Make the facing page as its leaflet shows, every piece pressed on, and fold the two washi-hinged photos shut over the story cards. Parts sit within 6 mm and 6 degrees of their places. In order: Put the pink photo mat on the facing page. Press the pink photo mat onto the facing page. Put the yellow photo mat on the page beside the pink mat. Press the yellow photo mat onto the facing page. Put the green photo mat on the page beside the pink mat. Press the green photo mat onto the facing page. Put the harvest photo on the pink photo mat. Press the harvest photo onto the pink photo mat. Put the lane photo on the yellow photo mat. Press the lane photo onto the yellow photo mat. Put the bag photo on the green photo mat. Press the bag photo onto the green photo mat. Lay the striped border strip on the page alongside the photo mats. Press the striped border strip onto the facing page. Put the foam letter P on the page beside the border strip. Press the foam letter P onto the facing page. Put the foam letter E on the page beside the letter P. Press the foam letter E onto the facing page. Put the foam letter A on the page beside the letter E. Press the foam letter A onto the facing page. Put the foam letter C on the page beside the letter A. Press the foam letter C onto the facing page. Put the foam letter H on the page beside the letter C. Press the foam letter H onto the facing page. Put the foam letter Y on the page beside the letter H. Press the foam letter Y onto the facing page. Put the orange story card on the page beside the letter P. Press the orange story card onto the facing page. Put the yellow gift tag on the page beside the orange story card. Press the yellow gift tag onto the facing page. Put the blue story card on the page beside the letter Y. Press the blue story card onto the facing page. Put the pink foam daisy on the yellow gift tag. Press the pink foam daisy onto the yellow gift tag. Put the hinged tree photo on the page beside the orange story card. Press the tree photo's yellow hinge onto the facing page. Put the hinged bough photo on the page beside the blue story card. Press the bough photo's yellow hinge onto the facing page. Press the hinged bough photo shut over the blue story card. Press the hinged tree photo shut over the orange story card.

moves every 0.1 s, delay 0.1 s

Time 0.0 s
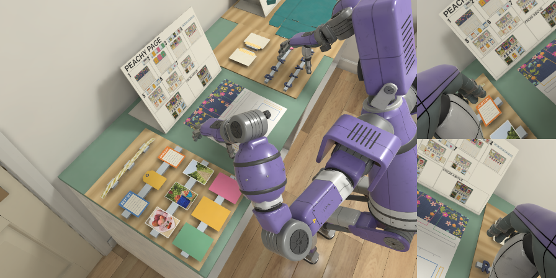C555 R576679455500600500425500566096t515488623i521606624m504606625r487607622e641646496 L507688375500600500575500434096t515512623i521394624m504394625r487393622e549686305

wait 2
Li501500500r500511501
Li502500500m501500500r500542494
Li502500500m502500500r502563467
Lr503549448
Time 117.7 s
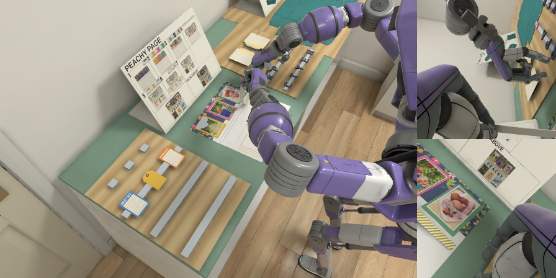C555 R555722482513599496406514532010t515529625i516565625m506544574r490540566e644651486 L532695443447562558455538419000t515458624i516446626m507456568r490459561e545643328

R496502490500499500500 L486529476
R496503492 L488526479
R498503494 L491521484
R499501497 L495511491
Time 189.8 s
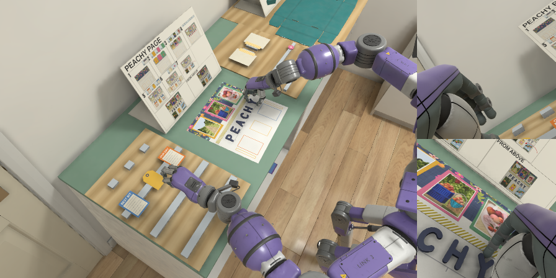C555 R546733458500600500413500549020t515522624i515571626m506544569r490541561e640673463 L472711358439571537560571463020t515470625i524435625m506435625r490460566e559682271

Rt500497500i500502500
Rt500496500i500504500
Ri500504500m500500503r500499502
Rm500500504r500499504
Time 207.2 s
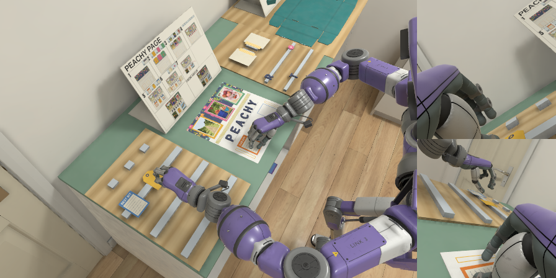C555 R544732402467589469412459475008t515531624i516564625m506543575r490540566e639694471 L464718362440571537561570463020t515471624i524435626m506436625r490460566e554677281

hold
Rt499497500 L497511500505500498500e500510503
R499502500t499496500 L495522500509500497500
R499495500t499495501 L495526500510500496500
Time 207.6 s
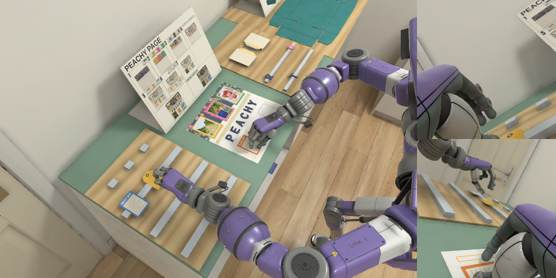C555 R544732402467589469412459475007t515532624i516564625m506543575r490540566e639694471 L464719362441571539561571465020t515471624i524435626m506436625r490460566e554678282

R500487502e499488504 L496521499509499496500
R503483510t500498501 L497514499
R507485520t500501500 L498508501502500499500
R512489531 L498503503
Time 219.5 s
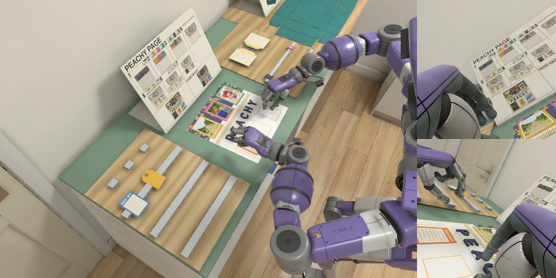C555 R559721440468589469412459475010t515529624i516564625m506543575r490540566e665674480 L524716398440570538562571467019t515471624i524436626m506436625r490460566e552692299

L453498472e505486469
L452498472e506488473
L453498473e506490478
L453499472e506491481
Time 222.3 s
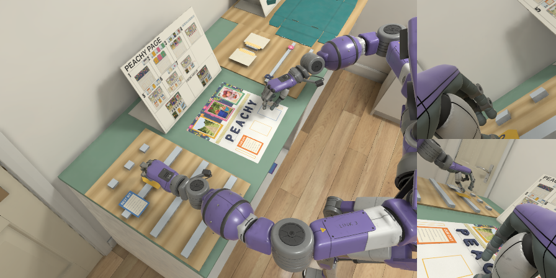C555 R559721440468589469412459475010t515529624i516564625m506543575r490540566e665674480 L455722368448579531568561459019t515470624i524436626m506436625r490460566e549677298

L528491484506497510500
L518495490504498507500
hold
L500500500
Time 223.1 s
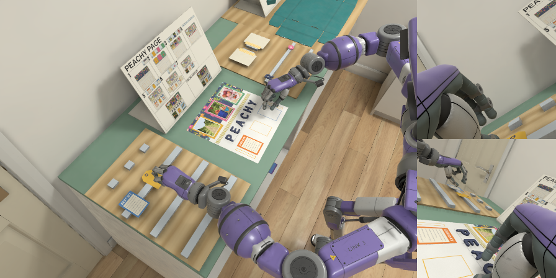C555 R559721440468589469412459475010t515529624i516564625m506543575r490540566e665674480 L463719363438570535562571467019t515470624i524436626m506436625r490460566e555684282

L497525499510500496500
L497520499508500497500
L498514500505500498500
L498508501
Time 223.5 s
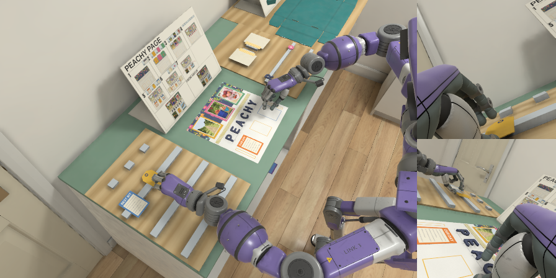C555 R559721440468589469412460475010t515529624i516564625m506543575r490540566e665674480 L462728363442569543566571476019t515470624i524436626m506436625r490460566e557693284

L497504501
L496501502
L496500502
L496500503t500498500i500502500m500502500
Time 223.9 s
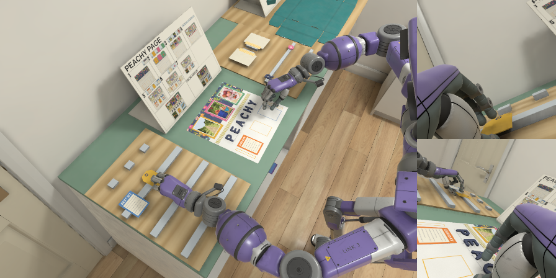C555 R559721440468589469412459475010t515529624i516564625m506543575r490540566e665674480 L461729363442569544566571477019t515470624i524436626m506436625r490460566e557696286

L496499504497500501500t501496499i499503499r500500499
L496499504495500502500t501495499i499503499r500500497
L497498504493500503500i499503499
L498500503492500503500t500498501i500503500m500504500r500500501
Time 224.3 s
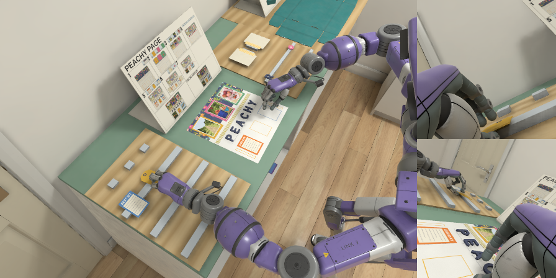C555 R559721440468589469412460475010t515529624i516564625m506543575r490540566e665674480 L459729365441569541565571473013t515466623i523439625m506438625r490460564e556695289

L498499503492500503500
L498500502494500502500t499498501i501503501m500505500
L498499502t499496500i500503500m500505500
L499499501t500495500i500505500m500505500
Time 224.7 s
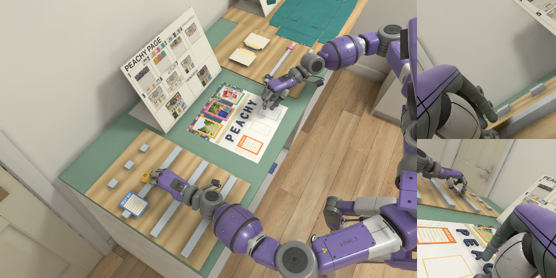C555 R559721440468589469412459475010t515529624i516564625m506543575r490540566e665674480 L458729366438571534562570466007t515464625i524442626m506443625r490460566e555692290

L499493500t500495500i500505500m500505500
L499488500t500495500i500505500m500504500
L499481501t500498499i500501499m500501499e496484497
L498478502t501496498i499501499m500502498r500500498e496481497
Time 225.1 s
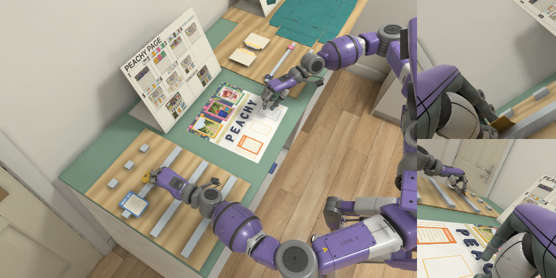C555 R559721440468589469412459475010t515529624i516564625m506543575r490540566e665674480 L458725366438571534562570466000t515461625i524447626m506447626r490460566e554690290

L498484501r500500497e497487499
Lt500494499i499503500m500504499r500500497e500495499
Li500504499r500500497
Lr500499498
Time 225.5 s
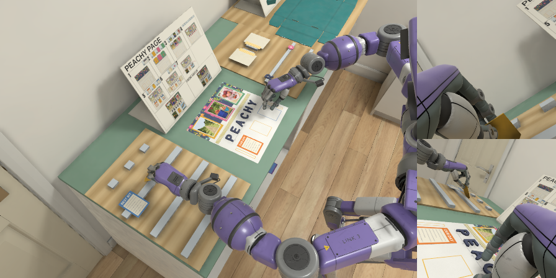C555 R559721440468589469412459475010t515529624i516564625m506543575r490540566e665674480 L457720366438571534562570466000t515460625i524446626m507447625r490460563e553685290

L501498501
L506487505i499502499
L514476510
L528476517
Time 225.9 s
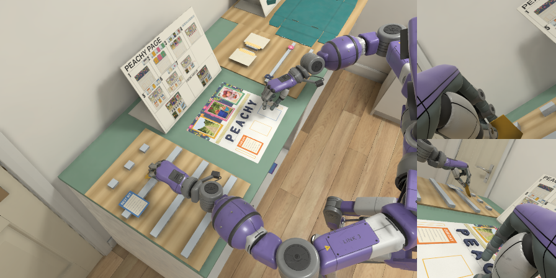C555 R559721440468589469412460475010t515529624i516564625m506543575r490540566e665674480 L459716368438571534562571466000t515460625i524447625m507447626r490459561e553684289

L539482524e500484493
L545489526e500489496
L546493527e499496501
L547497527e498500505
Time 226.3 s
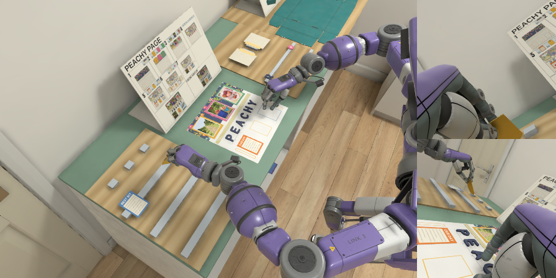C555 R559721440468589469412459475010t515529624i516564625m506543575r490540566e665674480 L476709378438571534562571466000t515460625i524447625m507447626r490459561e553677286

L547499527e497501509
L547500528e496503513
L547502528e496507516
L547504527e495507521
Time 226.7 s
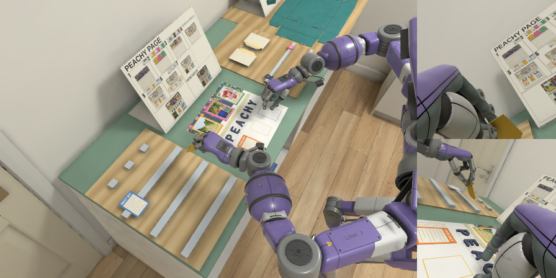C555 R559721440468589469412459475010t515529624i516564625m506543575r490540566e665674480 L493709388438571534562571466000t515460625i524447625m507447626r490459561e551678289

L546503527e495507524
L546504527e495508528
L546505527e497512533
L547507528e498513536
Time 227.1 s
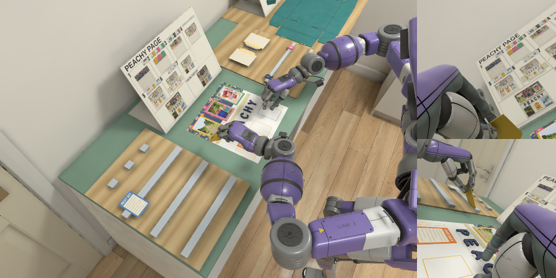C555 R559721440468589469412460475010t515529624i516564625m506543575r490540566e665674480 L516710401438571534562571466000t515460625i524447625m507447626r490459561e549681299

L547507528e501515540
L546509528e503515542
L545509529e506515544
L545511530e510516546
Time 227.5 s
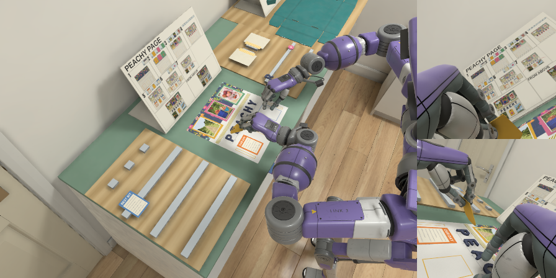C555 R559721440468589469412460475010t515529624i516564625m506543575r490540566e665674480 L535714412438571534562571466000t515460625i524447625m507447626r490459561e550687316

L543511530e513516545
L533511524e513514536
L523510518e511510525
L512506510500501500500
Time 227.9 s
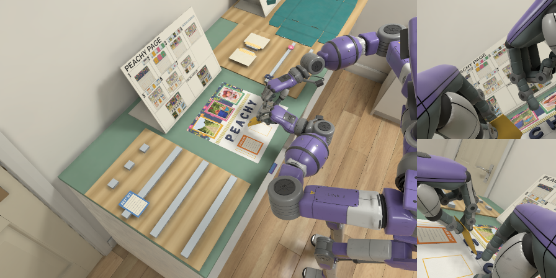C555 R559721440468589469412460475010t515529624i516564625m506543575r490540566e665674480 L550718423438571534562570466000t515460625i524447625m507447626r490459561e554694334

hold
hold
hold
hold
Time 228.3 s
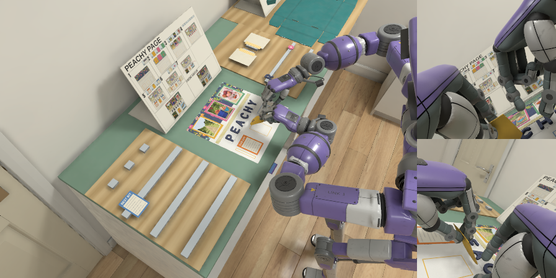C555 R559721440468589469412460475010t515529624i516564625m506543575r490540566e665674480 L553719425439571535562571466000t515460625i524447625m507447626r490459561e556695337

hold
L502505499499501501500
R499500500 L505510497498502501500
R493501500 L506513496
R486503498 L505512497
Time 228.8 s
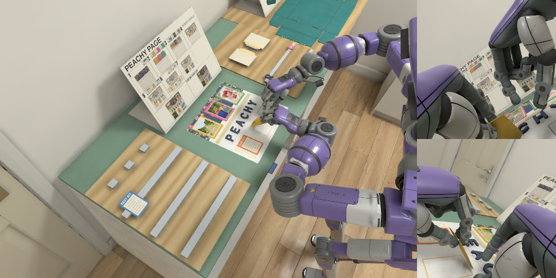C555 R558721440468589469412459475010t515529624i516564625m506543575r490540566e665674480 L554722425439571534561570463000t515460625i524447625m507447626r490459561e556696337

R480505492 L504510497
R476508487 L505509497
R477509484 L504508498
R479511482500500501500 L504508499e501502501
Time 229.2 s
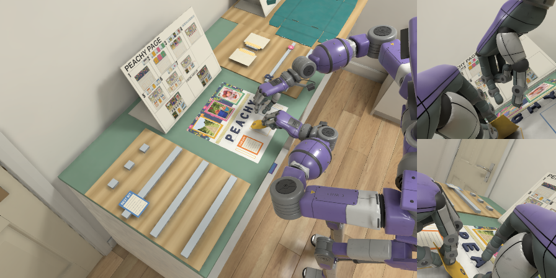C555 R550724436468589469412460475010t515529624i516564625m506543575r490540566e657676479 L556726423439571534561570463000t515460625i524447625m507447626r490459561e557699336

R484511485 L502507499e500501501
R489511488e483500497 L501507499t501494498i500502500m499504498r500500499
R495510494 L501506499
R498510498 L501504500
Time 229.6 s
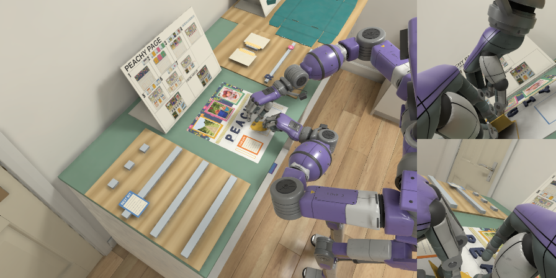C555 R544728430467589469412459475010t515529624i516564625m506543575r490540566e648677478 L557729423439571534561570463000t515460625i524446626m507447626r490459561e558700337

R500510501 L501502500
R500508500 L500501500
R500505500
Lt501496499m500503499
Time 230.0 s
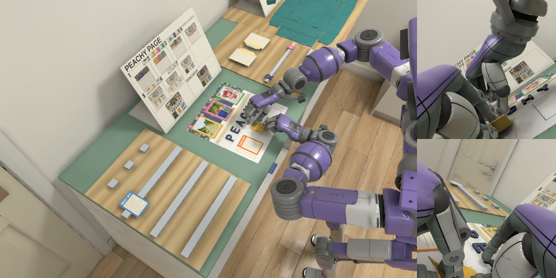C555 R543731430467589469412459475009t515530624i516564625m506543575r490540566e646678477 L557730423439571534561570463000t515460625i524447626m506448625r490459560e558701337

Lt500499500i500501500m500501500
Lt500501500i500499500m500499500
Lt500501500i500498500m500498500
Rt499497501 Lt500502500i500497500m500497500
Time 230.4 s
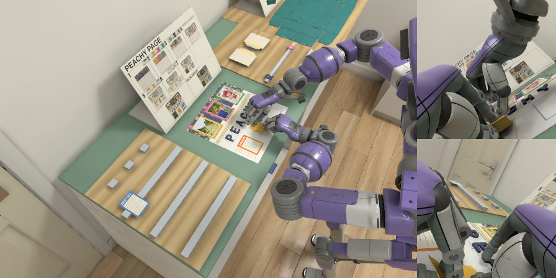C555 R544732430467589469412459475008t515531624i516564625m506543575r490540566e646678477 L557730423439571534561570463000t515461625i524446626m506447626r490459560e558701336

Lt500503500i500497500m500497500
Rt499496501 Lt500506500i500494500m500495500r500500501
Lt500507499i500494500m500494500r500501503
Rt499495501 Lt499507499r500501504
